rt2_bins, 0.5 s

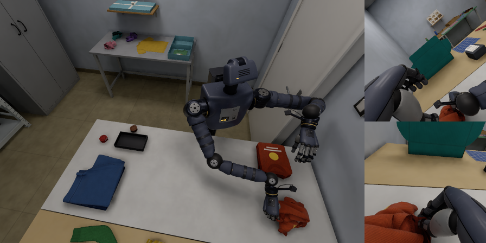R 683 107 861, 40 35 -85, 75 -66 9, 0, tips 15 40 125, 21 51 126, 4 48 126, -13 47 121, -28 48 109. L 479 177 1182, 35 -23 -91, -76 49 -42, 60, tips 15 -9 125, 21 -84 125, 4 -84 125, -12 -85 121, -27 -87 110. Base. Camera 722 -461 1908, -61 16 -78, 24 97 2

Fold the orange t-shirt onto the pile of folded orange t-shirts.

0 128 128 138 124 127 132 255 128 128 128 128 128 128 128 128 128 128 128 128 128 128 128 128 128 128 128 128 128 96 128 128 128 128 128 128 128 128 128 128 128 128 128 128 128 128 128 128
